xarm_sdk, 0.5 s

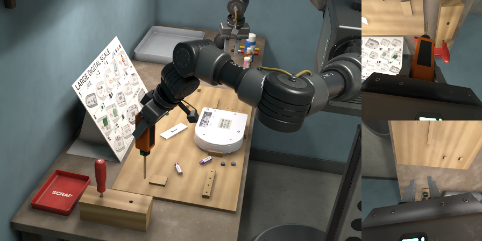R 444 -291 199, 4 -13 -99, 94 33 0, 30. L 598 434 259, 48 -13 -87, 27 96 0, 42. Base. Camera 311 1420 936, 16 -83 -53, -98 -21 5
right.set_servo_cartesian([443.7, -290.6, 199.4, -179.7, 8.0, 109.2])
right.set_gripper_position(232)
left.set_servo_cartesian([598.0, 433.7, 258.8, 179.9, 30.1, 164.3])
left.set_gripper_position(323)
base.move(0.0, 0.0, 0.0)

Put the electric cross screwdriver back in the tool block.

right.set_servo_cartesian([443.3, -290.8, 199.7, -179.8, 8.0, 109.2])
left.set_servo_cartesian([613.2, 511.5, 251.6, 179.4, 30.2, 179.1])
left.set_gripper_position(249)
base.move(-0.1, 0.0, 0.0)
